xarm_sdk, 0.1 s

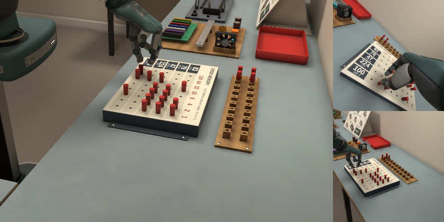R 467 -68 73, 0 0 -100, 98 -20 0, 5, tips 16 33 124, 16 61 126, 7 45 63. Camera 631 -936 447, -11 86 -51, 99 15 4
arm.set_servo_cartesian([466.6, -67.7, 72.6, 179.9, 0.0, 78.5])
arm.set_gripper_position(43)
arm.move_thumb(15.6, 32.9, 124.3)
arm.move_index(16.3, 60.5, 125.5)
arm.move_middle(6.6, 45.2, 62.7)

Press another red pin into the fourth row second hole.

arm.set_servo_cartesian([515.9, -59.8, 79.5, 179.9, 0.0, 80.5])
arm.set_gripper_position(44)
arm.move_index(16.1, 60.7, 125.5)
arm.move_middle(6.6, 44.2, 66.7)
